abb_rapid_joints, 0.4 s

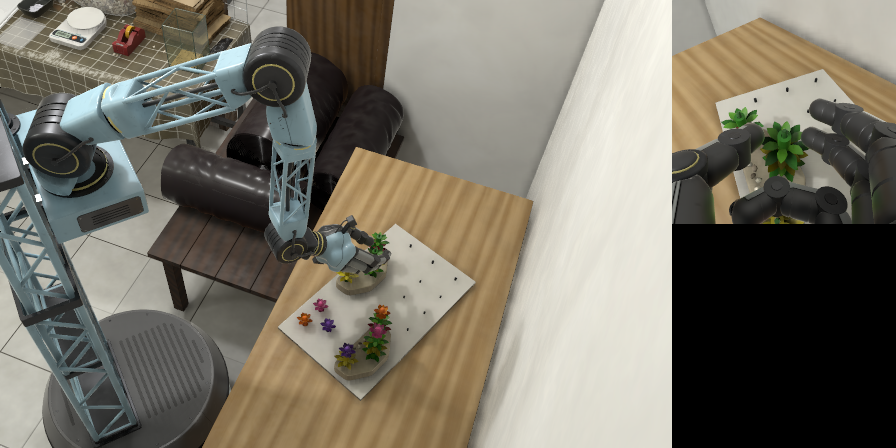R joints 29 60 -9 124 -31 -63 98, 666 -309 1002, 83 -9 -55, -12 -99 -3, 36, tips 0 -32 176, 30 32 178, 0 27 178, -30 -25 119. Torso joints 757. Base. Camera 29 -1176 2470, 32 53 -79, 88 -47 4
MoveAbsJ [28.9,59.7,-8.7,123.7,-30.5,-63.1,97.8], vmax, fine, tool0;
g_MoveTo 36.0;
Set_thumb [0.0,-31.8,175.8];
Set_index [30.3,32.5,178.3];
Set_middle [0.0,27.5,178.3];
Set_ring [-30.3,-25.4,119.3];
Set_torso [757.1];
Set_base [0.0,0.0,0.0];

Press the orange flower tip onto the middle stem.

MoveAbsJ [28.9,59.4,-8.7,123.8,-30.6,-63.0,97.9], vmax, fine, tool0;
g_MoveTo 40.1;
Set_thumb [0.0,-32.5,175.8];
Set_index [30.3,32.6,178.6];
Set_middle [0.0,31.2,178.3];
Set_ring [-30.3,-25.3,119.6];
